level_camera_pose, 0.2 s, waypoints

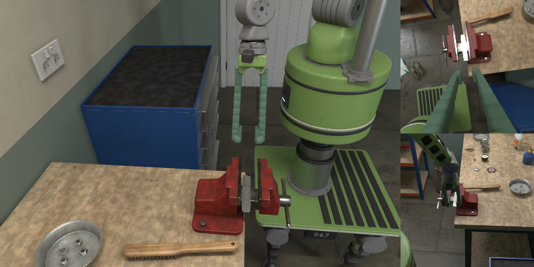R 108 491 663, -4 97 -26, -99 0 14, 35. Camera 646, -3 58 81, 100 5 0
R527623416496597474401500514035

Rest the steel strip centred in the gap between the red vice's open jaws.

done
